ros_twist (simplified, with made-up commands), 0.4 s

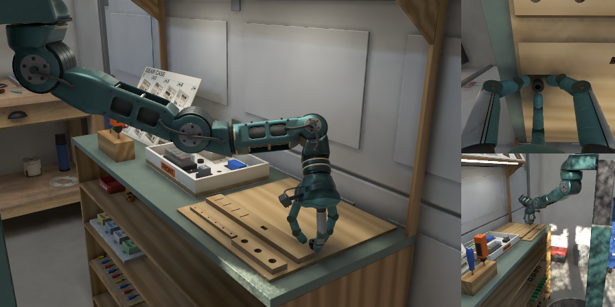R 516 -396 872, 0 -1 -100, 50 87 0, 34, tips 0 -25 153, 22 12 152, -22 12 152. Base. Camera -148 -1057 1389, 52 79 -32, 83 -56 -1

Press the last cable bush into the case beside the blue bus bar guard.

twist: {linear: {x: -0.004, y: -0.001, z: 0.002}, angular: {x: 0.03, y: 0.01, z: -0.02}}
gripper: {position: 0.022}
thumb: {thumb_x: 0.000, thumb_y: 0.018, thumb_z: 0.000}
index: {index_x: -0.014, index_y: -0.008, index_z: 0.000}
middle: {middle_x: 0.014, middle_y: -0.008, middle_z: 0.000}
cmd_vel: {linear: {x: 0.000, y: 0.000}, angular: {z: 0.000}}
